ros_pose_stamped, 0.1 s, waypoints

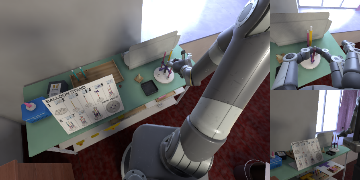R 646 -32 251, 84 16 -52, 23 -97 6, 3, tips 0 -16 174, 30 94 176, 0 10 177, -30 94 176. Camera 5 165 938, 48 6 -87, 12 -99 0
pose: {position: {x: 0.6460, y: -0.0322, z: 0.2515}, orientation: {x: -0.866, y: -0.113, z: -0.487, w: 0.031}}
gripper: {position: 0.0027}
thumb: {thumb_x: 0.0000, thumb_y: -0.0161, thumb_z: 0.1744}
index: {index_x: 0.0303, index_y: 0.0945, index_z: 0.1760}
middle: {middle_x: 0.0000, middle_y: 0.0099, middle_z: 0.1768}
ring: {ring_x: -0.0303, ring_y: 0.0939, ring_z: 0.1759}

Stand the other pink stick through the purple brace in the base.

pose: {position: {x: 0.6460, y: -0.0322, z: 0.2435}, orientation: {x: -0.867, y: -0.113, z: -0.483, w: 0.036}}
gripper: {position: 0.0000}
thumb: {thumb_x: 0.0000, thumb_y: 0.0086, thumb_z: 0.1625}
index: {index_x: 0.0303, index_y: 0.0948, index_z: 0.1756}
middle: {middle_x: 0.0000, middle_y: -0.0272, middle_z: 0.1533}
ring: {ring_x: -0.0303, ring_y: 0.0940, ring_z: 0.1758}
